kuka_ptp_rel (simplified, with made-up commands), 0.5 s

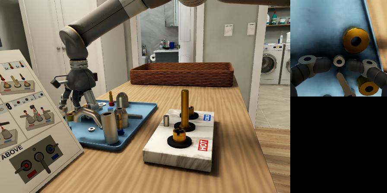R joints 3 72 10 41 -32 77 2, 843 7 853, 3 1 -100, 94 -33 3, 23, tips 0 -24 157, 30 124 157, 0 22 160, -30 125 157. Torso joints 778. Base. Camera 327 537 1117, 43 -86 -28, -90 -43 -5

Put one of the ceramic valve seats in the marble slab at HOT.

GRIP(7.5)
SET_thumb({thumb_x 0.0, thumb_y 6.0, thumb_z 0.4})
SET_middle({middle_x 0.0, middle_y -9.7, middle_z -0.2})
